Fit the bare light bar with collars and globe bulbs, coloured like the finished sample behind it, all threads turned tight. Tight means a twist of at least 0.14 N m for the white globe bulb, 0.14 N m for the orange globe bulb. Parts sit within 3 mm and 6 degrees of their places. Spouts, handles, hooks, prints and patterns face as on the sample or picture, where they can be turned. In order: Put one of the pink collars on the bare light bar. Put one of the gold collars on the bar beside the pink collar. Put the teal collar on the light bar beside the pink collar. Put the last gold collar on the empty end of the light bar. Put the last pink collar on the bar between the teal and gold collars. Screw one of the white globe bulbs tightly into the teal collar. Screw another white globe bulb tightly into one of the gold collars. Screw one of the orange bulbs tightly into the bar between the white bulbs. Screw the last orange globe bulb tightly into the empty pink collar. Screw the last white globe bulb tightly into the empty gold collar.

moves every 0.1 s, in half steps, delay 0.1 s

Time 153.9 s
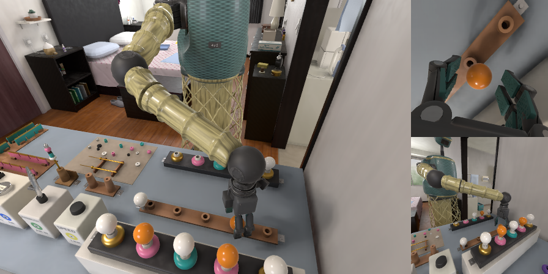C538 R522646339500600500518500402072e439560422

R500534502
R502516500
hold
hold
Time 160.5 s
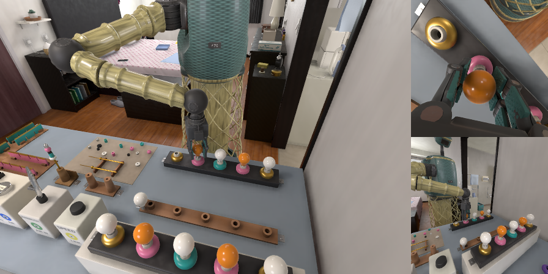C538 R490644415500600500599500512041e378556445

R502500502500606498500e496530511
R502500502502606498500
R502500502502604498500e496528511
R502500502500604498500
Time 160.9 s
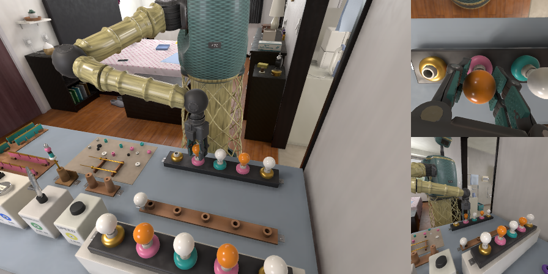C538 R490644415500600500579500438041e377561447

R502500502500606498500e498528510
R502500502500606498500
R502500502500604498500e500528510
R502500502500606498500
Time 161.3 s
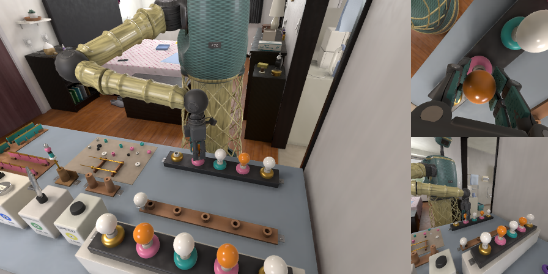C538 R490644415500600500513500401041e377566449

R502500502500606498500e498532512
R502500502500604498500
R502500502500604498500e500532512
R502500502500606498500
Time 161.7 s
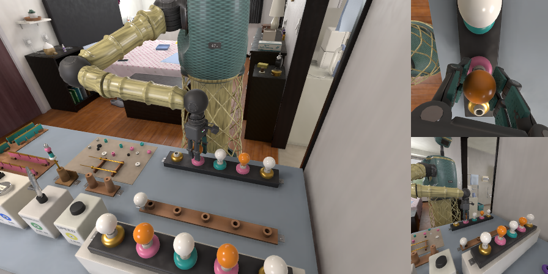C538 R490644415500600500439499420041e377572451

R502500502500606498500e500532514
R502500502502604498500
R502500502500604498500e500532514
R502500502500602498500
